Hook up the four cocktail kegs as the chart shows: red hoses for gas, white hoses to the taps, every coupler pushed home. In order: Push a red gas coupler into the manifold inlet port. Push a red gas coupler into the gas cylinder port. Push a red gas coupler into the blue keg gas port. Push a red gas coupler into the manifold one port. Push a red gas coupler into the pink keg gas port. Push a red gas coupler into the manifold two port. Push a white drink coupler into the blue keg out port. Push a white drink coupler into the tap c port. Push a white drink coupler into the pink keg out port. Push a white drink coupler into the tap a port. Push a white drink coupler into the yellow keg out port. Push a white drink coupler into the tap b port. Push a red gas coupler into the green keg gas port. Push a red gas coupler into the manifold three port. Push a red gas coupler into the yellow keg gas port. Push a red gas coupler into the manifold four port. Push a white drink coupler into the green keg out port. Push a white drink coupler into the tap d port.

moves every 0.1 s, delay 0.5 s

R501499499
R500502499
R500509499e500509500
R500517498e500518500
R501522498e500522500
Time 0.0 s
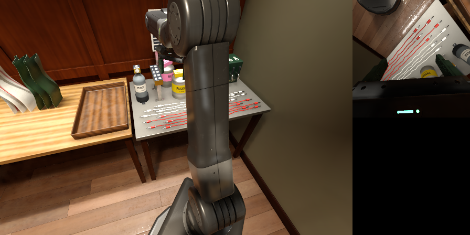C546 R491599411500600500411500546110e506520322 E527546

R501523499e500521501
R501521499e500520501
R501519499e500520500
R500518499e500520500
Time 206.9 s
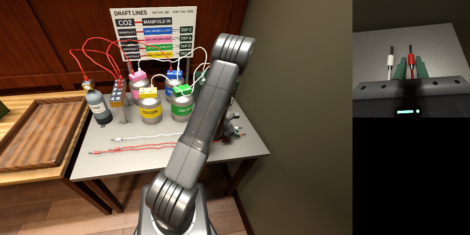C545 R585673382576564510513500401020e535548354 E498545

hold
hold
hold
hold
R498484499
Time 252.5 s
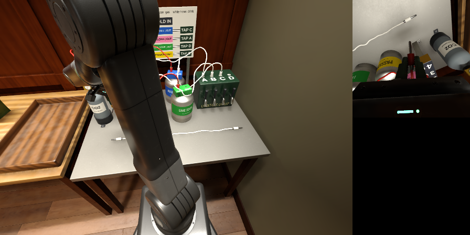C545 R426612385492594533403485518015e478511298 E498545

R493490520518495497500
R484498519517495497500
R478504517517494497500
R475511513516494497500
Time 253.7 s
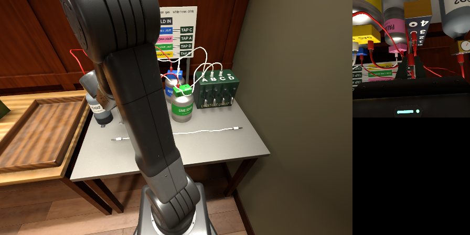C545 R420606406489552584401500487015e471515310 E498545

hold
hold
R502498500
hold
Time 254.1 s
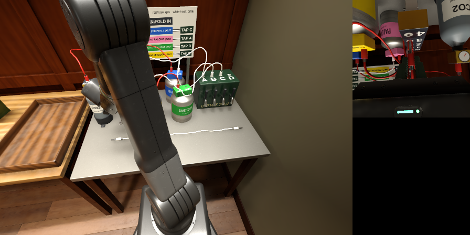C545 R418611407488552585401500486015e470516312 E498545

R501499500
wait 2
R501505499
R501510499
R500510500
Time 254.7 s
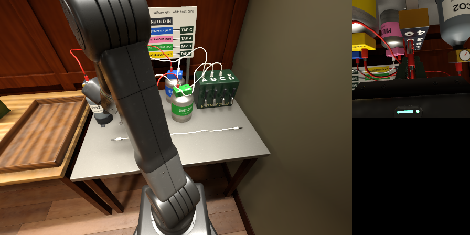C545 R418610407488552585401500487015e470515312 E498545

R500507500
R501507499501499500500
R501507499
R501506499
hold
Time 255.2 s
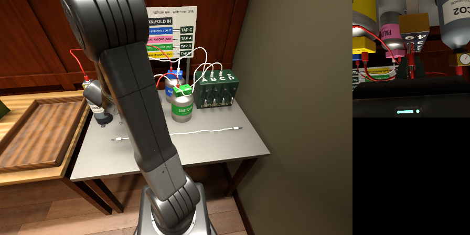C545 R418614407489552585401500487015e468516314 E498545

R501499500
hold
R500500500
R500506500
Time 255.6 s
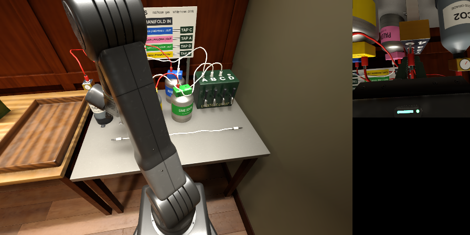C545 R418617407488551585401500486015e468517316 E498545

R501513500
R501517500
R501517500
R500519500
R500516500
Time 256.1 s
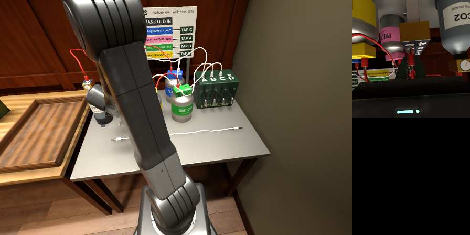C545 R418617407488551585401500486015e467518317 E498545

R500514500
hold
hold
hold
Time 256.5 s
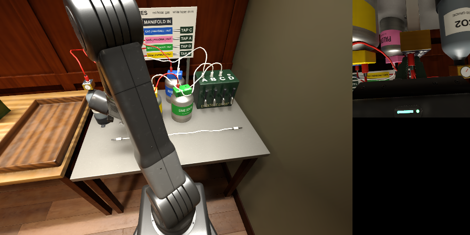C545 R418622407488549586401500486015e465520321 E498545

R500508500
R500503500
R500501500
R500499500498500500500
hold
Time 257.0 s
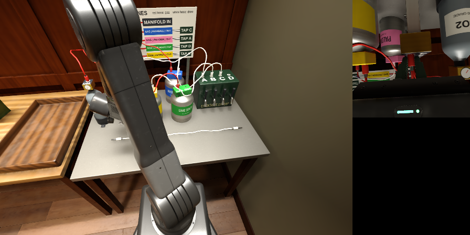C545 R418622408488548587401500486015e464520322 E498545

hold
R501499499500500500511
hold
hold
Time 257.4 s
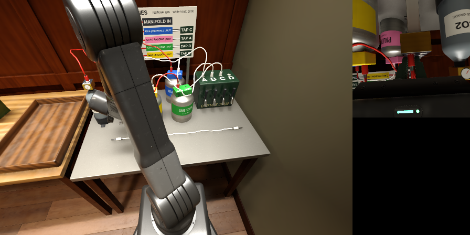C545 R418622407488551585401500486015e465519320 E498545

hold
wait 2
R500499500
hold
hold
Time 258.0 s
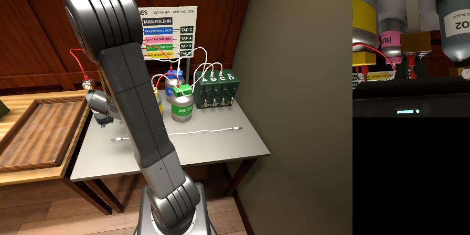C545 R418622407488551585401500486026e465519320 E498545

R501500499
hold
hold
R502494491
R504489481
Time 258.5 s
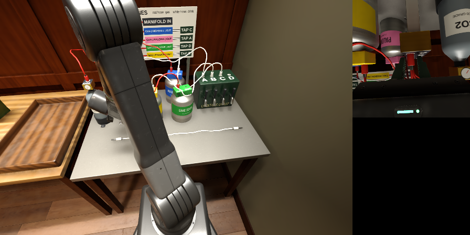C545 R418622407488551585401500486026e465519320 E498545

R506484470499501501500
R507482463497502503500
R507487468493505506500
R506495477489507508500
R505502484487508510500
R505505488487509510497
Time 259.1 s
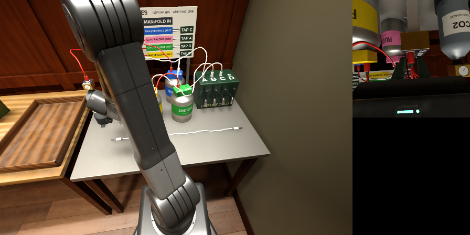C545 R419619402488551585401500486026e468516313 E498545

R505507490487509510500
R504509491488508510500
R504510493488508510500
R505511494487509510500
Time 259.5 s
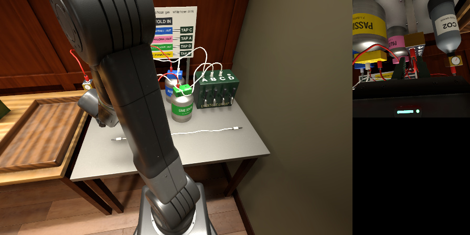C545 R422615389489560579401489495026e474512302 E498545

R505512495487509510500
R505512496487508510500
R505512496487508510500
R505513496487509510500
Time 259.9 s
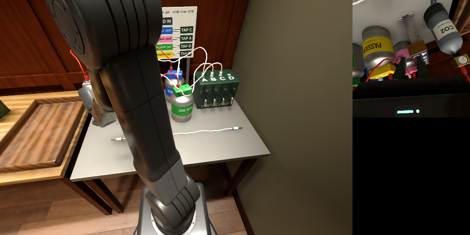C545 R423618385488573568404474511023e475512300 E498545

R505513496487509510500
R505514496487509510500
R505514496488509510500
R504513496487509510500
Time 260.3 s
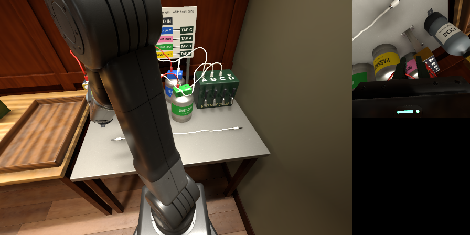C545 R425623383484582556411464527023e475512300 E498545

R505513496487509510500
R504513497487508510500
R504513497487508510500
R504513497487509510500
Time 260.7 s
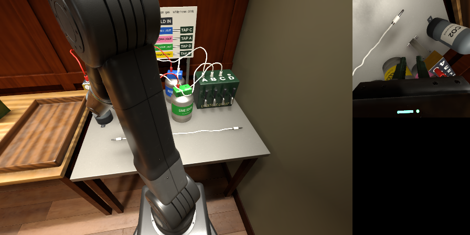C545 R427630381476589540423458548023e474513303 E498545

R504513496487509511500
R504514497487508511500
R504513497488508510500
R504513497487508510500
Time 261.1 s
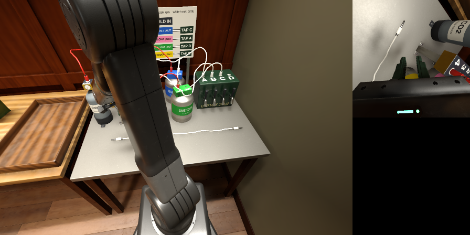C545 R429636380467591526437458566023e473514309 E498545

R504513497487508510500
R503514498487509510500
R502514497487509511500
R501514497488508511500
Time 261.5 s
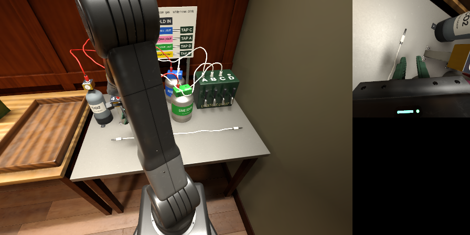C545 R430642379455588514453464581023e473516317 E498545

R500515497488508510500
R499515497487508510500
R496515497487508510500
R493517497488508510500
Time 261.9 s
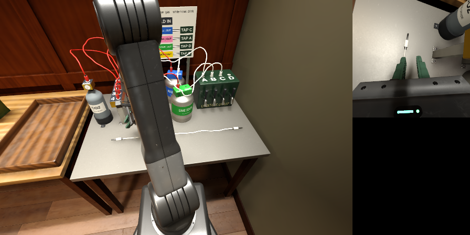C545 R431648378443582504470475592023e475521329 E498545

R487520497492506507500
R484521497496503504500
R488513497498501502500
hold
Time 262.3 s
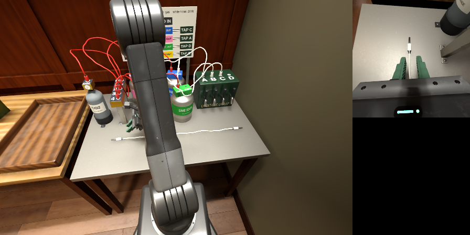C545 R431654377432573497483488598023e476526338 E498545

hold
hold
R490507498500502500500
R479514497500504500500
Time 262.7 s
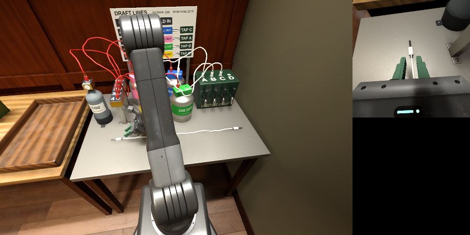C545 R425664375424565494493500600023e473536351 E498545

R479516497500504500500
R486514498500503500500
R491511499
R494509499
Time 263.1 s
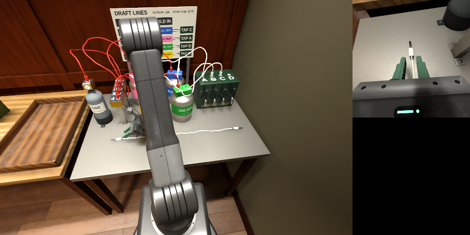C545 R424664376424564494493500600023e473536351 E498545

R497505499
hold
hold
R501499499500500500477
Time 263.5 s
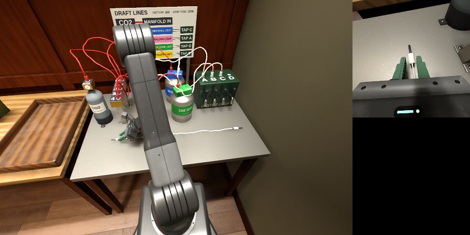C545 R416671375424564498498500600023e466542355 E498545

hold
hold
hold
hold
hold
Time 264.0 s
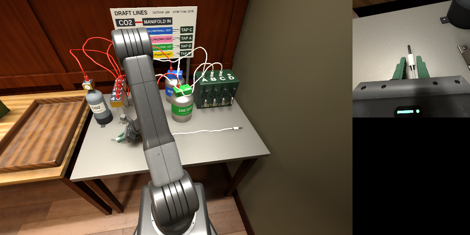C545 R415674375424564498498500600023e465543356 E498545

R502484499
R503468500
R507457500
R511452501
R515450502502499499500
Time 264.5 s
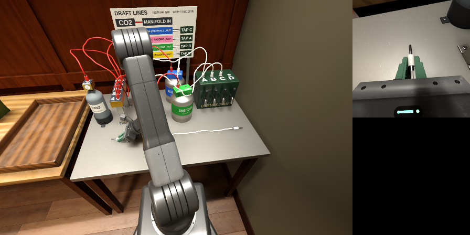C545 R415674375424565498498500600014e465543356 E498545

R516450502503497498500
R517451503504496497500
R519451504505495496500
R521451505505495495500
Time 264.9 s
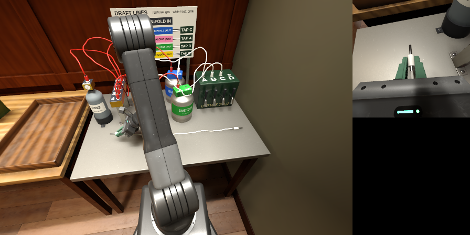C545 R417659375424564499498500600014e468534347 E498545

R522452505505495495500
R523453506506495495500
R524454507506494495500
R526456508506493495500
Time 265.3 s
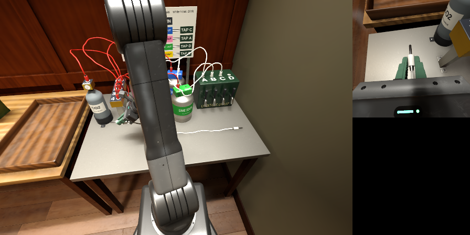C545 R425634377427568498493494600014e479518323 E498545

R528459510508492494500
R530464513509491492500
R531471515510490491500
R530482516511489490500
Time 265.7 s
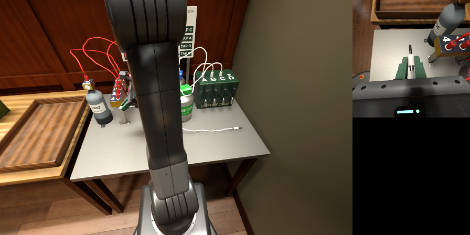C545 R436613380432574499484487598014e486512307 E498545

R528491516512489490500
R527495517512489490500
R526496516511490490500
R527496516511490490500
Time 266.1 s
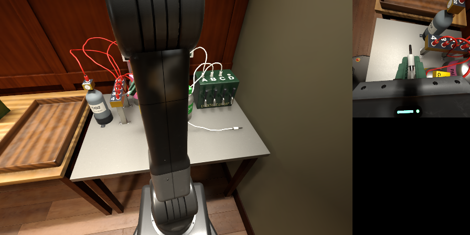C545 R449597385441581501469477592014e489510300 E498545

R528495515512489490500
R528494515512489491500
R527494515511490491500
R527496515511490490500
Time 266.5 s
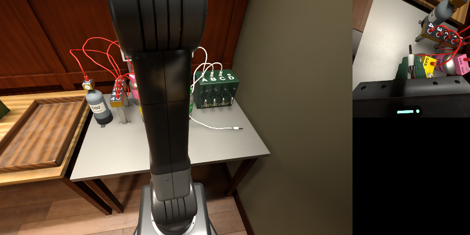C545 R461594393453588507450468580014e489511301 E498545

R527498514511489490500
R526499514511489490500
R525499514512490490500
R525500513512490490500
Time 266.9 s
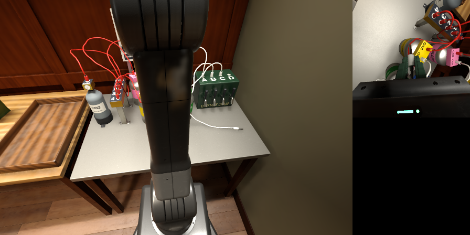C545 R473592400464592516433463565014e490511302 E498545

R524501513512490490500
R523502515511490490500
R522502515511489490500
R521502515512489490500
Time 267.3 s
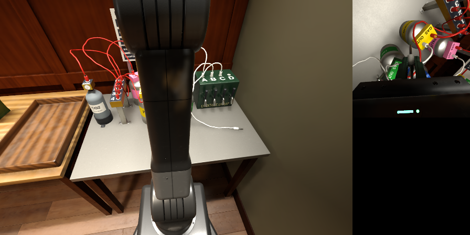C545 R485591407475593527418465546014e491511302 E498545

R520503515512490490500
R519505515511490490500
R516506516511490490500
R514508516512490491500
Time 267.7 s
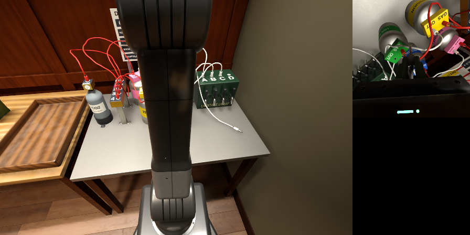C545 R495592413483591539408472525014e492511303 E498545

R512510515512489491500
R509514513512489490500
R506518510511491491500
R504521507507494494500
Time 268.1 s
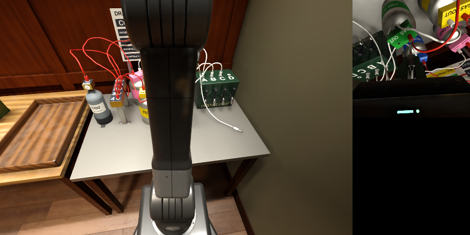C545 R503595421489585552402483506014e493511305 E498545

R503522504
R501514502
R500504500
hold
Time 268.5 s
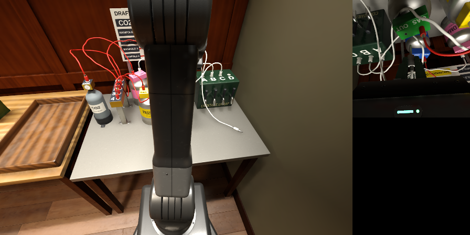C545 R508601427491576564401498488014e494512309 E498545

hold
hold
R499499499
hold
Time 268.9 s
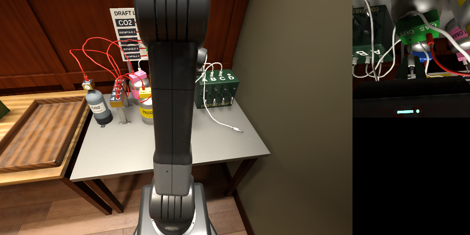C545 R509608428491575565401500486014e494513314 E498545

R499499499
R499499499
hold
hold
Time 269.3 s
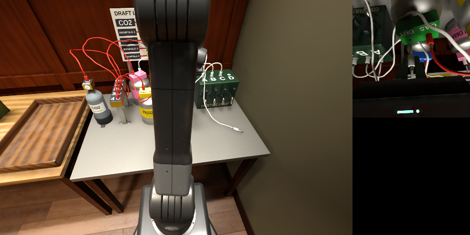C545 R508608428491575565401500486014e494513313 E498545

R501505499
R501509499
R501509500
R500507499
R500507499501500500500
